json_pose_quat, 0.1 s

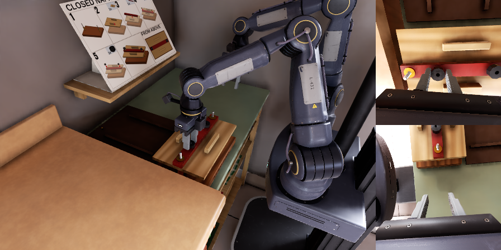R 411 -104 187, 1 34 -94, 100 -2 1, 44. L 428 233 126, 1 0 -100, -15 -99 0, 33. Base. Camera 161 797 680, 35 -71 -61, -89 -45 1
{"right": {"position": [0.411, -0.104, 0.187], "rotation": [0.119, -0.703, -0.690, -0.125], "gripper": 0.044}, "left": {"position": [0.428, 0.233, 0.126], "rotation": [0.000, -0.997, 0.073, -0.005], "gripper": 0.033}, "base": [0.000, 0.000, 0.000]}

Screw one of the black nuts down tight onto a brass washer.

{"right": {"position": [0.412, -0.104, 0.186]}, "left": {"position": [0.428, 0.233, 0.125], "gripper": 0.025}}
